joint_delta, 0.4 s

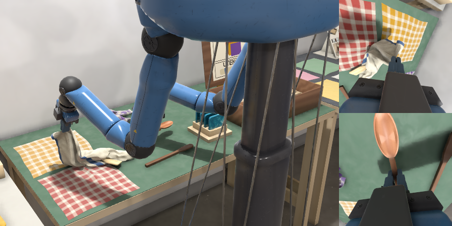R joints -24 17 83 0 -97 100, 516 -26 853, 5 2 -100, -97 -23 -5, 13. L joints 19 9 111 9 -94 73, 549 345 970, 47 0 -88, 88 0 47, 2. Torso joints 727. Base. Camera -818 840 1678, 74 -53 -42, -59 -81 -1

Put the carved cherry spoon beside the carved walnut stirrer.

R451418623495447604496 L500500500500501500501 B500500500
